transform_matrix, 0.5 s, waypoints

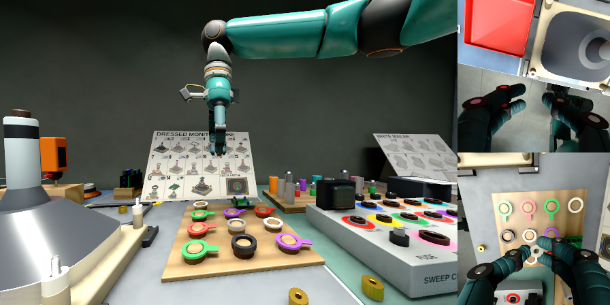R 527 -30 193, 0 0 -100, 100 2 0, 6, tips 0 -11 145, 12 12 146, -12 12 146. L 343 353 197, 0 1 -100, 18 -98 -1, 20, tips 0 19 145, 12 -18 147, -12 -18 146. Base. Head -7 2. Camera 183 -11 196, 99 -12 -4, -12 -99 0
right matrix: -0.022 1.000 -0.001 0.527 1.000 0.022 -0.004 -0.030 -0.004 -0.001 -1.000 0.193; gripper: 0.006; thumb: 0.000 -0.011 0.145; index: 0.012 0.012 0.146; middle: -0.012 0.012 0.146
left matrix: 0.984 0.177 0.001 0.343 0.177 -0.984 0.008 0.353 0.002 -0.007 -1.000 0.197; gripper: 0.020; thumb: 0.000 0.019 0.145; index: 0.012 -0.018 0.147; middle: -0.012 -0.018 0.146
base: 0.000 0.000 0.000
head: -0.121 0.036

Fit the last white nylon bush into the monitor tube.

right matrix: -0.021 1.000 -0.006 0.531 1.000 0.021 0.000 0.138 0.000 -0.006 -1.000 0.153; gripper: 0.000; thumb: 0.000 0.000 0.140; index: 0.012 0.002 0.142; middle: -0.012 0.004 0.143
left matrix: 0.984 0.177 0.001 0.343 0.177 -0.984 0.007 0.353 0.003 -0.006 -1.000 0.198; middle: -0.012 -0.017 0.146
head: -0.120 0.037
